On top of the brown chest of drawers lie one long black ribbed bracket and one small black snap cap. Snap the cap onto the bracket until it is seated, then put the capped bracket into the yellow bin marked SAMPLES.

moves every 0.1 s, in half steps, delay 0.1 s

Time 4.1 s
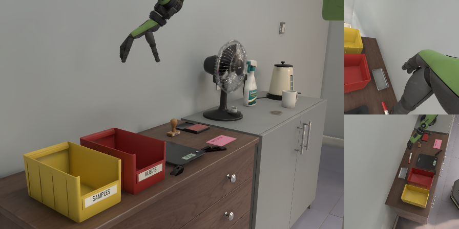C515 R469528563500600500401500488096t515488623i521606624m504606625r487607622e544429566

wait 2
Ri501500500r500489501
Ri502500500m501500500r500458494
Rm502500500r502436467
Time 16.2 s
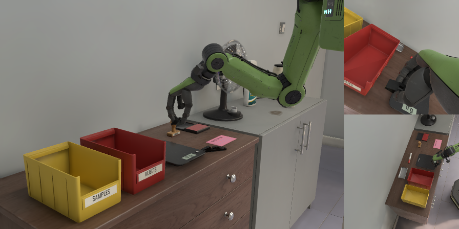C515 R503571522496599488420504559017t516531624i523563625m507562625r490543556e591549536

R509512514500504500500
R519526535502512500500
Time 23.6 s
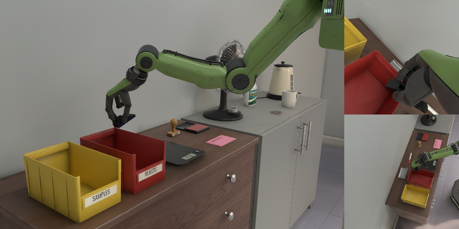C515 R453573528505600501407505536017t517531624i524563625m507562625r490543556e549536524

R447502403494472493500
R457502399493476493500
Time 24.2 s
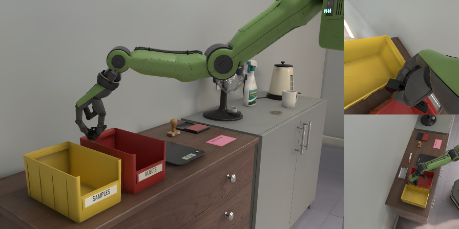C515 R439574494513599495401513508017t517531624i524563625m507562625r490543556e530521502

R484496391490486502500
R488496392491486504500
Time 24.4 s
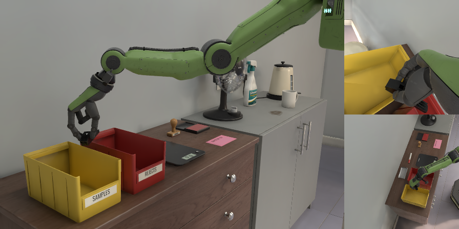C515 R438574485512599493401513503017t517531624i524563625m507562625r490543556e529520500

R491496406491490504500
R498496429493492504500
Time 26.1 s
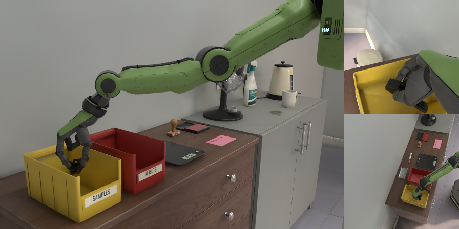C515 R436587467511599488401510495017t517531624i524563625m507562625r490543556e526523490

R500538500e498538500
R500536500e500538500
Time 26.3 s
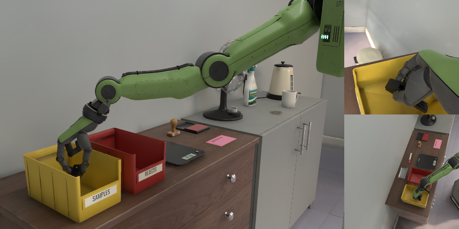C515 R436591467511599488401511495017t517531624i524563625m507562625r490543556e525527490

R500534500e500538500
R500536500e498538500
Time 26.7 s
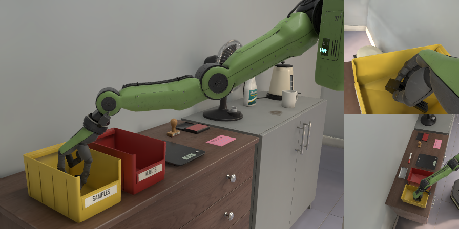C515 R436600467511599488401511495017t517531624i524563625m507562625r490543556e525537490

R500536500e500538500
R500536500e500538500
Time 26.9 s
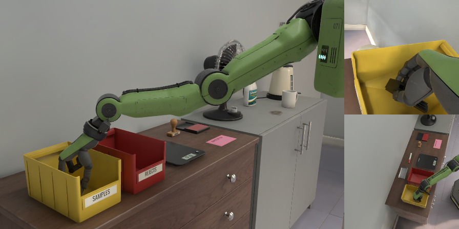C515 R436604467511599488401511495017t517531624i524563625m507562625r490543556e525541490

R500536500e500538500
R500532500t501523491i498490497m499488494e500540500
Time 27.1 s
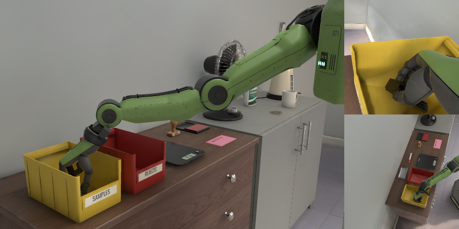C515 R436607467511599488401511495017t517531624i524563625m507562625r490543556e525543490

R500522500e502540500
Re502526500
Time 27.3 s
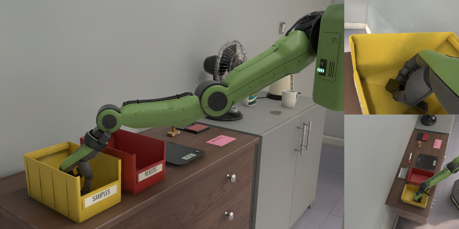C515 R436610467511599488401510495017t517531624i524563625m506562625r490543556e526547490

hold
hold
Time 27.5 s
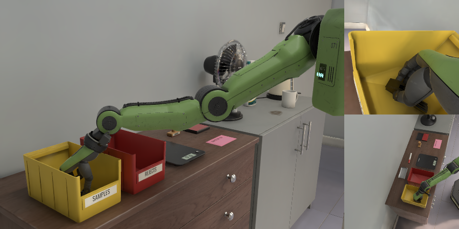C515 R436610467511599488401510495017t517531624i524564625m506562625r490543556e526551490

hold
hold
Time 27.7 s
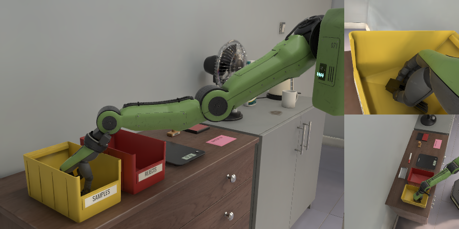C515 R436610467511599488401510495017t517531624i524564625m506562625r490543556e526550490

R500500500500500498500t500516495i499493498m500491497
R500500500499502496500t500505499i500498500m500497499
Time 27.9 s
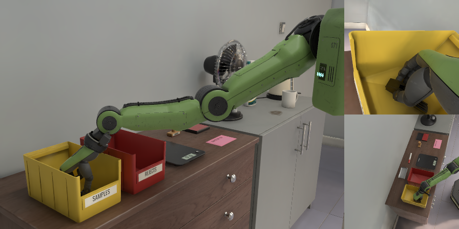C515 R436610467511599488401511495017t517531624i524564625m506562625r490543556e526550490

R500498500499504496500t500499500i500501500m500501500
R498496500499504496500t500498500i500502500m500502500
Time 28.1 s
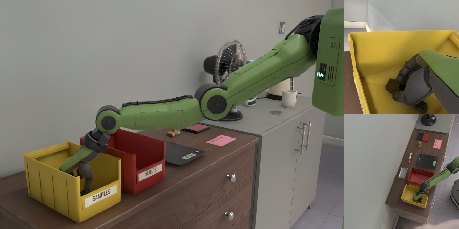C515 R436610467512598488401512496018t517530624i524564625m507562625r490543556e525549490

R498494502499504496500t500497500i500504500m500503500
R498490502497506495500t500496500i500505500m500505500
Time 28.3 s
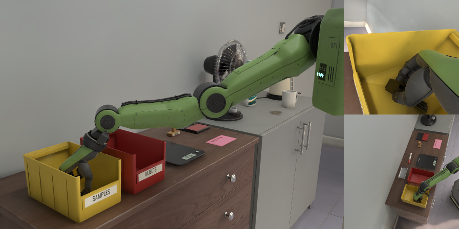C515 R436610467514598487401513498021t517529624i524565625m507564625r490543556e525548490

R500484502494512493500t499489500i500510500m500511500r500498505
R500470502492516491500t499491500i500507500r500499505
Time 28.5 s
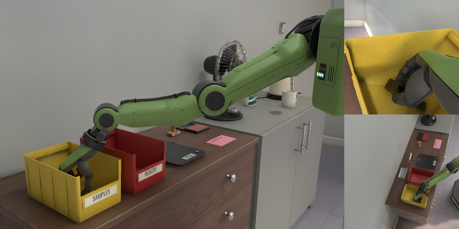C515 R436609467515598486401516500027t517526624i524569625m507567625r490543556e524547490

R501446506492518491500i500505500r500500506
R504422507494516493500r500499505
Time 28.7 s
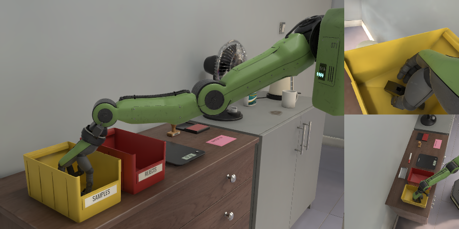C515 R436605467517597482402519506040t516520624i524574625m507574625r490541560e523546490

R505408505497508495500r500499505
R504404499499502496500
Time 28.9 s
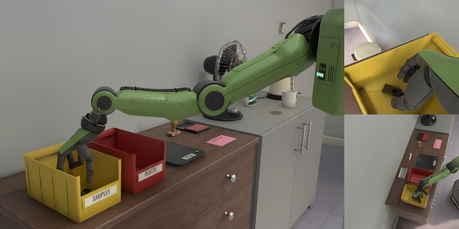C515 R437596468518596479403521511042t516519624i524575625m507575625r490541563e524547491

R503402495501498496500
R507406494
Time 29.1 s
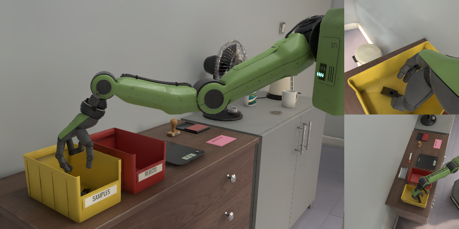C515 R437586468519596479403522511042t516518624i524575625m507575625r490541566e523546491

R507420494
R507438496500500498500
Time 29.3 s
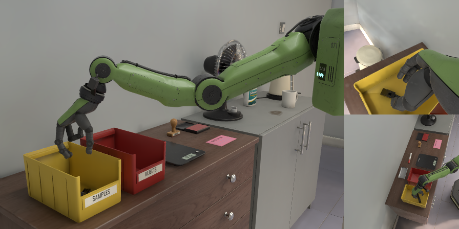C515 R438576467520596480403523510042t516518624i524575625m507575625r490541566e522543490

R504464497
R502488498
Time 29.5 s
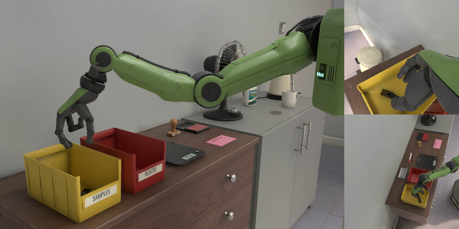C515 R438570467521596479403523510042t516518624i524575625m507575625r490541566e521541490

hold
hold
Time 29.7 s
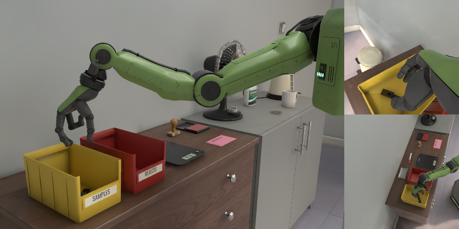C515 R438570467521596479403523510042t516518624i524575625m507575625r490541566e521540490

hold
hold
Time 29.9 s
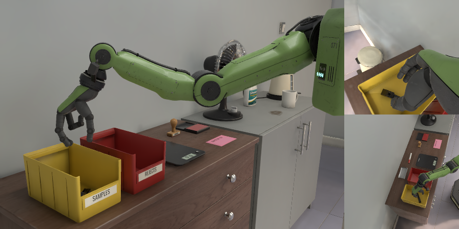C515 R438570467521596479403524510042t516518624i524575625m507575625r490541566e521540489

hold
hold
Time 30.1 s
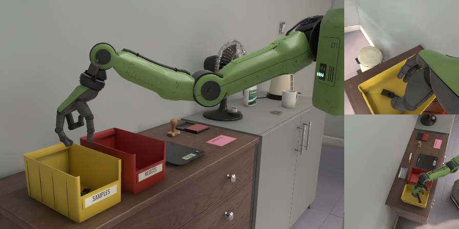C515 R438570467521596479403524510042t516518624i524575625m507575625r490541566e521540489

hold
hold
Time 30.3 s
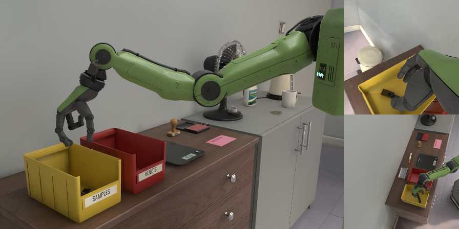C515 R438570467521596479403524510042t516518624i524575625m507575625r490541566e521540489

hold
hold
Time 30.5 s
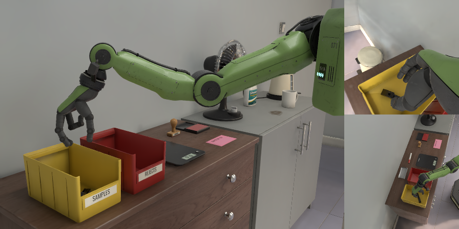C515 R438570467521596479403524510042t516518624i524575625m507575625r490541566e521540489

done
